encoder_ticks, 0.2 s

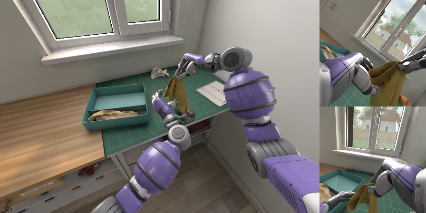R joints 63 26 -8 99 56 -70 14, 618 -151 242, 20 54 -81, 92 16 34, 0, tips 15 32 124, 18 46 124, 5 46 125, -12 47 121. L joints 45 -11 -48 83 -73 -61 146, 589 -110 156, 87 -44 -20, -48 -85 -23, 52, tips 15 -14 124, 21 -81 125, 4 -81 125, -12 -82 121. Torso joints 430. Base. Head -8 45. Camera 167 -11 515, 70 -10 -71, -14 -99 0
2765,2349,1961,3176,2685,1247,2208,0,15,32,124,18,46,124,5,46,125,-12,47,121,2566,1924,1497,2993,1218,1353,3707,52,15,-14,124,21,-81,125,4,-81,125,-12,-82,121,430,0,0,2048,1956,2559

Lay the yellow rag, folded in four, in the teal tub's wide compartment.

2765,2349,1961,3176,2685,1247,2208,0,17,47,119,19,36,120,5,42,123,-12,47,121,2587,1936,1473,2985,1240,1331,3720,44,15,-18,124,21,-76,125,4,-76,125,-12,-77,121,431,0,0,2048,1957,2559
